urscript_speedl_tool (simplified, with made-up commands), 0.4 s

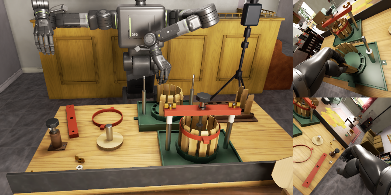R -437 297 1032, 0 100 0, 32 0 -95, 30, tips 15 24 124, 21 69 125, 4 69 125, -12 70 122, -28 72 109. L 74 488 1116, 0 100 -1, -56 1 83, 4, tips 15 -37 124, 23 -55 126, 6 -56 125, -10 -43 56, -22 -42 51. Base. Camera 674, 0 46 89, 100 0 0

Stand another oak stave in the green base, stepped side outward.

right: speedl(in_tool([0.000, 0.000, 0.000, 0.00, 0.00, 0.00]), a=5)
right: rq_move(176)
right: set_thumb([0.000, 0.000, 0.000])
right: set_index([0.000, 0.000, 0.000])
right: set_middle([0.000, 0.000, 0.000])
right: set_ring([0.000, 0.000, 0.000])
right: set_little([0.000, 0.000, 0.000])
left: speedl(in_tool([-0.001, -0.002, 0.025, -0.04, -0.03, -0.09]), a=5)
left: rq_move(255)
left: set_thumb([0.000, 0.000, 0.000])
left: set_index([0.000, 0.000, 0.000])
left: set_middle([0.000, 0.000, 0.000])
left: set_ring([0.000, 0.000, 0.000])
left: set_little([0.000, 0.000, 0.000])
set_base([0.000, 0.000, 0.000])
